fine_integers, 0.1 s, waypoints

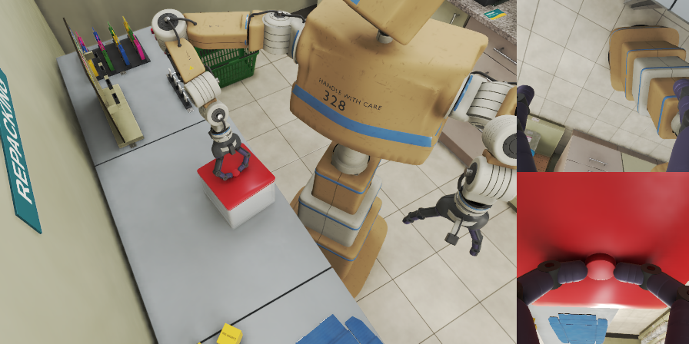R 302 -268 967, 12 30 -95, -93 37 0, 21, tips 0 -21 130, 0 17 131. L 301 298 1152, 0 0 -100, 0 -100 0, 126, tips 0 75 146, 0 -74 147. Base. Camera 785 151 1925, -45 -32 -83, -53 85 -4
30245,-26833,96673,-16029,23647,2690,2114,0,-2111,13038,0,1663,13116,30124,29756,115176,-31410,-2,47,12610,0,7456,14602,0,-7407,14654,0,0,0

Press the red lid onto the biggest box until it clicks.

30159,-26853,97248,-15948,23507,2704,688,0,193,11513,0,-1716,10248,30074,29800,115174,-31413,12,27,12610,0,7457,14601,0,-7407,14654,-9,-15,-2
